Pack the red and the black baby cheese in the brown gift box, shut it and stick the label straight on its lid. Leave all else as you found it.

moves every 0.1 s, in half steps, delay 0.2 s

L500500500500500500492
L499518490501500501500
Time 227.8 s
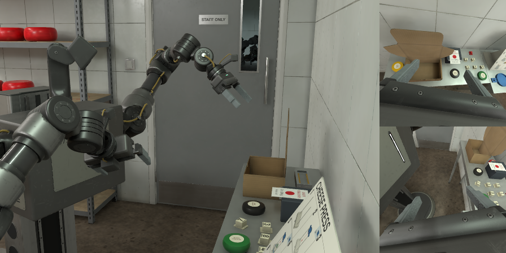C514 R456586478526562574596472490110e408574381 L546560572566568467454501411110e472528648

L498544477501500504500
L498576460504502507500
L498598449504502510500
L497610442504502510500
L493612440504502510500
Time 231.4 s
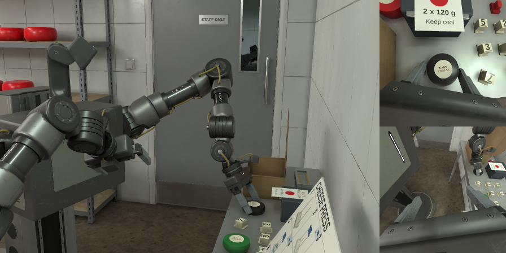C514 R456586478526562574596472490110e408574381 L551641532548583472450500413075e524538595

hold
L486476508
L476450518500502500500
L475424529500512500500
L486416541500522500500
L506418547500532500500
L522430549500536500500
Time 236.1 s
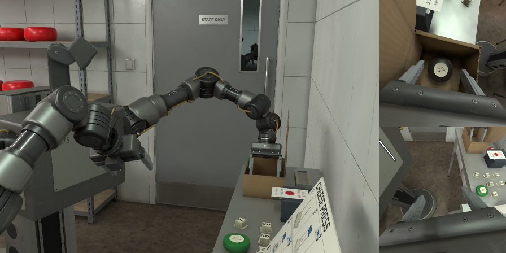C514 R461587475527572563596481480090e413565384 L566625573487583446403501525089e512546627

R529508484483522517500e509432524 L453416515482500493460
R523506489484518512500e509442524 L452440513479498492460e443540577
R520506489486516511500e508450523 L455456510477498494500
R520506486487514512500e509454524 L457458505477498494500
R522506485487516512500e511456526 L462458501476498495500e455552551
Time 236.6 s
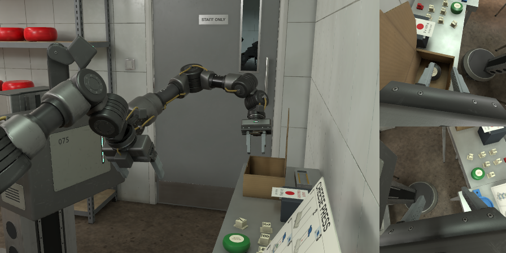C514 R468589471526584548593490466090e416550390 L556605576493575434403511522030e498549644

R522504485487516512500e512454530 L466456496476498495500e452534543
R524506485486518514500e515448536 L468454495475496497500e450524540
R527508482483522517500e516440546 L468450495473494498500e447528537
R532508481481524518500e519436554 L470444492469492499500
R529506481481522518500e519440557 L475442491467492501500
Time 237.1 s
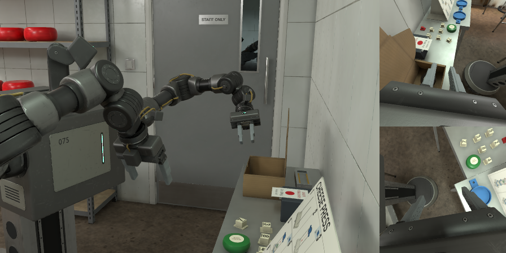C514 R474591467521592534588497453090e419538398 L548594575499560420403519516030e486558655

R522504485486516514500e513454546 L480452491473494501500
L489472494484496501500
hold
hold
hold
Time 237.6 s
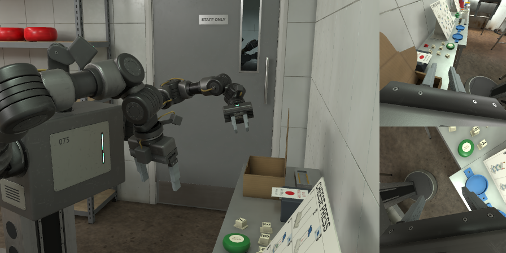C514 R478592464515596523583500444090e421529406 L544585574502545411402520508030e478563660

hold
L497502497
L496508487499502501500
L495516474497504506500e520524495
L492524460497508511500e537534487
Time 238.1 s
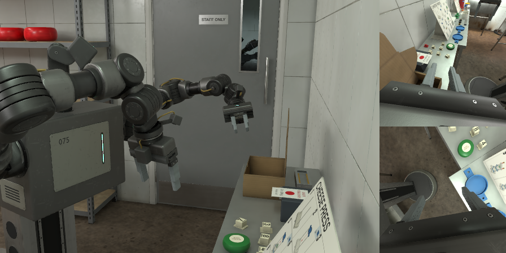C514 R478592464515596523583500444090e421529406 L543585573502545411402520508030e478563660

L490530446498510513500e547540483
L484536432501514516500e560542476
L476536415501518516500e570544463
L468534403504522516500e579538455
L461530393510524513500
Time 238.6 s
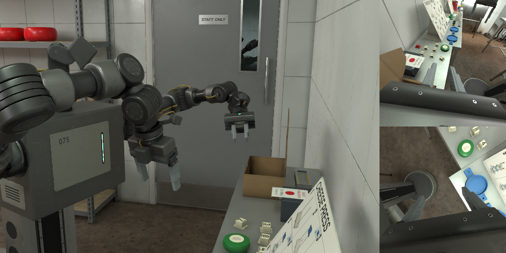C514 R478592464515596523583500444090e421529406 L540593559488543411402509517030e490573654

L453526390517528512500
L444522390521530508500e594504416
L440516397527530502500e588478407
L440512408533528494500e580454404
L441512424536526488500e568440404
